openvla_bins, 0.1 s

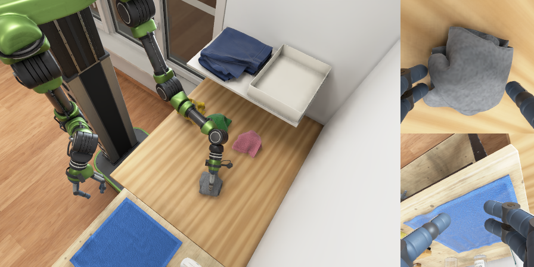R -423 233 1015, 20 77 61, 86 -44 27, 37, tips 0 -27 146, 12 27 146, -12 27 146. L 56 224 1258, -8 71 70, -13 68 -72, 88, tips 0 53 146, 12 -52 147, -12 -52 147. Base. Camera 1241, 5 -52 -85

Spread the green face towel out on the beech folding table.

128 128 128 128 128 128 75 128 128 128 128 128 128 128 128 128 129 122 119 132 130 130 179 128 128 128 128 128 128 128 128 128 128 128 128
